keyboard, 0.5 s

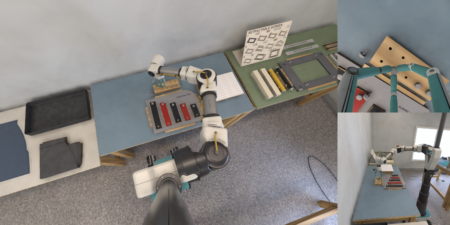R -71 1068 651, 1 100 0, 93 -1 38, 12, tips 0 -11 197, 11 7 198, -11 6 198. Base. Camera 1139, 0 93 36, 100 0 0

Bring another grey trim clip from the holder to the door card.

> a2 s116 q13 z13
